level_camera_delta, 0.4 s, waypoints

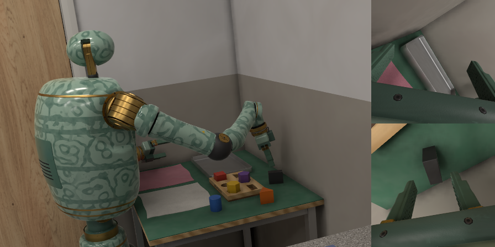R 259 564 1660, 26 97 -1, 10 -1 100, 52. L -159 551 1980, 89 5 44, 34 -71 -61, 110. Base. Camera 656, -3 22 97, 99 12 0

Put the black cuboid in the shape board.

R512558499500499500500 L500500500
